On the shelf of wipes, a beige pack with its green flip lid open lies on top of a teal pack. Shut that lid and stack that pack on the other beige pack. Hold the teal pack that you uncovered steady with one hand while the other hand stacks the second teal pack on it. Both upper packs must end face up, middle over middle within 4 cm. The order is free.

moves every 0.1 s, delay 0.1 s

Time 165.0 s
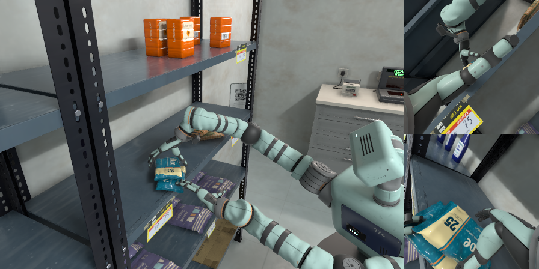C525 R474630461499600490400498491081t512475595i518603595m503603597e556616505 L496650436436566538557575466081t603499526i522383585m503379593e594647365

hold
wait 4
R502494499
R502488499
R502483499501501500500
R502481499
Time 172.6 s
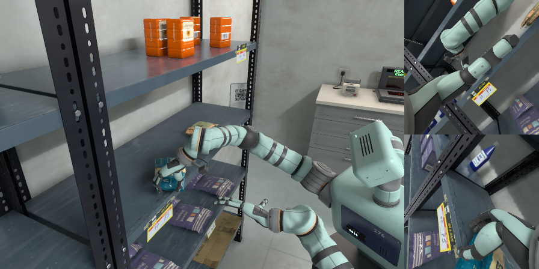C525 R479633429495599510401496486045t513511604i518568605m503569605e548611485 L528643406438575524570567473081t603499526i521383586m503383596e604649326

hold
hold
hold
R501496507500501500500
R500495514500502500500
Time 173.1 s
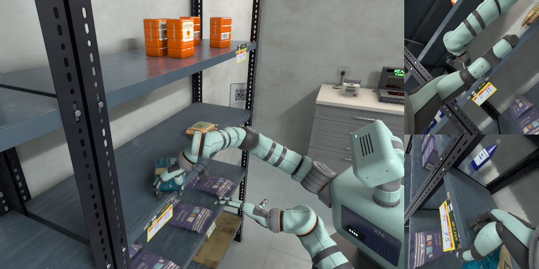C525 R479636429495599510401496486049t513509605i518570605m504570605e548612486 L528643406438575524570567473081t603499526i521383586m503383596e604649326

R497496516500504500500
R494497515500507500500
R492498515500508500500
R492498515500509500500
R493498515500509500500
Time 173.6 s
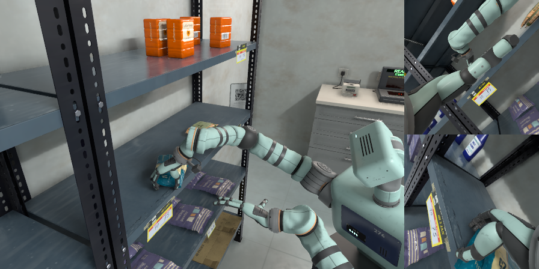C525 R475635438497599510400497498049t513509605i518570605m504570605e549613488 L528643406438575524570567473081t603499526i521383586m503383596e604649326

R493498516500509501500
R493498517501509501500
R494498516501509500500
R495498516500509500500e498498494
R495498516500509500500e499499495
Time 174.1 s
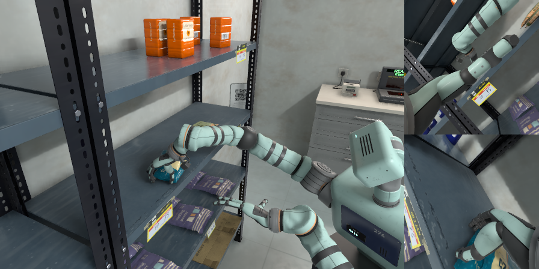C525 R470635447499599511401497515049t513508605i518570605m504570605e548613487 L528643406438575524570567473081t603499526i521383586m503383596e604649326

R497497514500508501500e498499495
R498498511500506501500
R500498506
R501499502501501500500
R502498500
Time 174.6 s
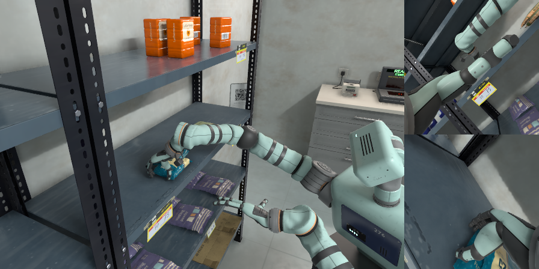C525 R468635453499599511403496526049t513508605i518570605m504570605e549612487 L528643406438575524570567473081t603499526i521383586m503383596e605649326

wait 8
Rt499501499
hold
hold
Rt499499500
hold
hold
hold
hold
hold
Rt500500501
hold
hold
hold
Rt500498499
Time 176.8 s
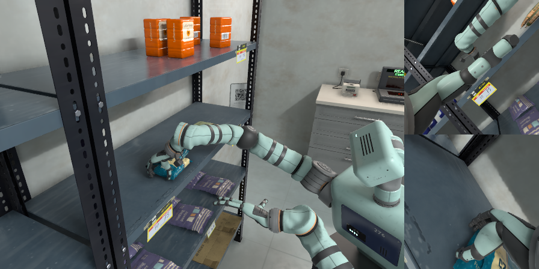C525 R468635453499599511403496526049t513508605i518570605m504570605e549612487 L528643406438575524570567473081t603499526i521383586m503383596e605649326

Rt500503499i500497500m500499500
Rt500507499i500494500m500497500
Rt500509500i500493500m500496500
Rt500506500m500496500
Ri500497500m500496500
Ri500498500m500496500
hold
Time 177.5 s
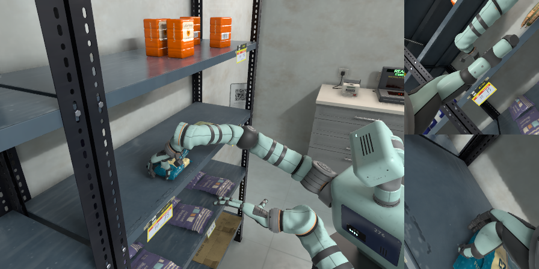C525 R468635453499599511403496526035t513516604i518563605m504566605e549612487 L528643406438575524570567473081t603499526i521383586m503383596e605649326

Rt499497500i500503500m499500500
Rt499492500i500508500m500507500
Rm500508500
Rm500508500
Rm500503500
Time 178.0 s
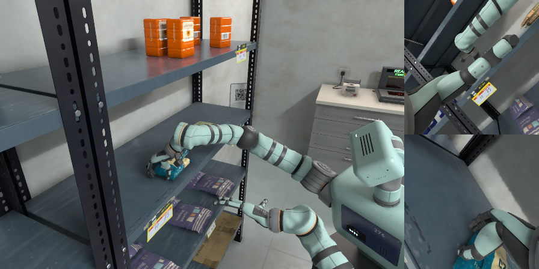C525 R468635453499599511403496526045t512511604i518568605m504569605e549612487 L528643406438575524570567473081t603499526i521383586m503383596e605649326

Rm500499500
hold
hold
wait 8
R499495493t501497500i500503500m500503500
R496490487t501491500i500509500m500508500
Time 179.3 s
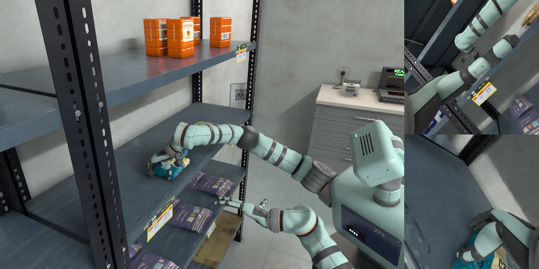C525 R468635453499599511403496526049t512509604i518569605m504570605e549612487 L528643406438575524570567473081t603499526i521383586m503383596e605649326

R500480486499503503500t500486500i500514500m500513500
R506469488499506507500t500483499i500516499m500516500
R515462493499507509500t500483496i500517496m500518497
R522461496499508510500t500488496i500511496
R531466500499509510500
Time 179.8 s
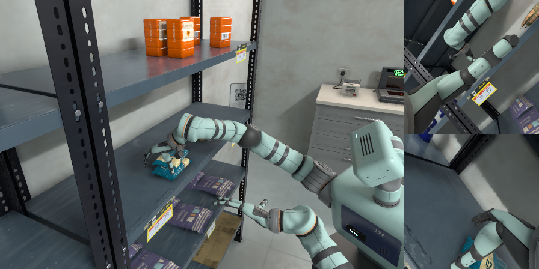C525 R470621447490599510407487534081t513488603i518591603m504591604e549607481 L528643406438575524570567473081t603499526i521383586m503383596e605649326

R539473502499510510500t501497498
R544478504499510510500t500499499
R546481504499509509500
R544483504499508508500
R539485504499508507500
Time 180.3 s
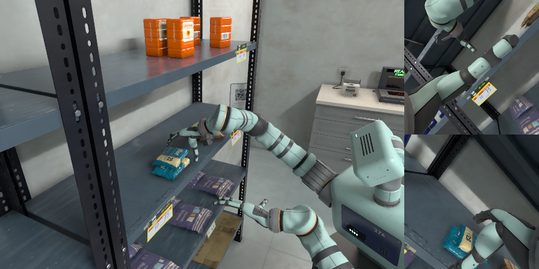C525 R491608449472596510418471550081t513484600i518595601m504596602e557601492 L528643406438575524570567473081t603499526i521383586m503383596e605649326

R530489503500506505500
R520493501500504502500
R510496500
hold
R502498500500500500500
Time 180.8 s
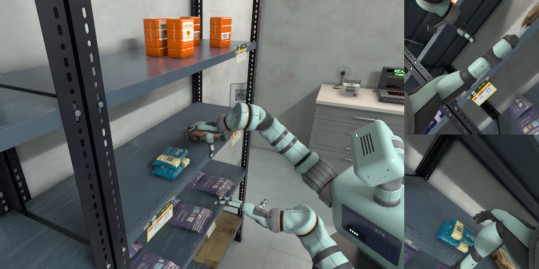C525 R502604450467593512425466557081t513484600i518595601m504596602e563597497 L528643406438575524570567473081t603499526i521383586m503383596e605649326

hold
hold
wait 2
R502499499
hold
hold
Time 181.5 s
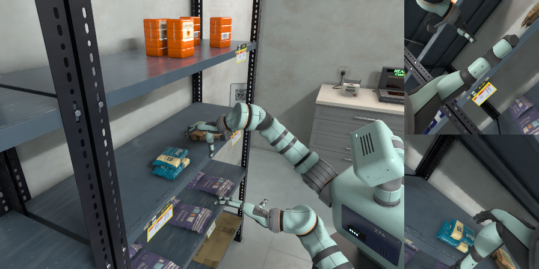C525 R502604451467594512425466557081t513484600i518595601m504596602e563597497 L528643406438575524570567473081t603499526i521383586m503383596e605649326

hold
hold
hold
hold
hold
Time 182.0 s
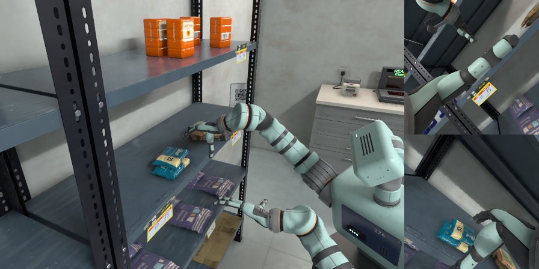C525 R502604451467594512425466557081t513484600i518595601m504596602e563597497 L528643406438575524570567473081t603499526i521383586m503383596e605649326

hold
hold
hold
hold
hold
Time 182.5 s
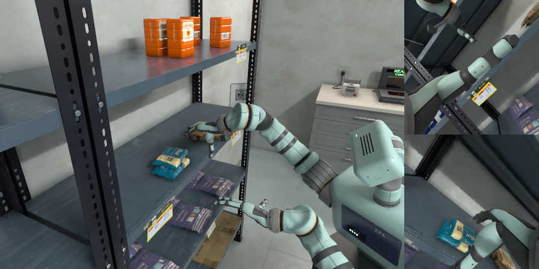C525 R502604451467594512425466557081t513484600i518595601m504596602e563597497 L528643406438575524570567473081t603499526i521383586m503383596e605649326

done
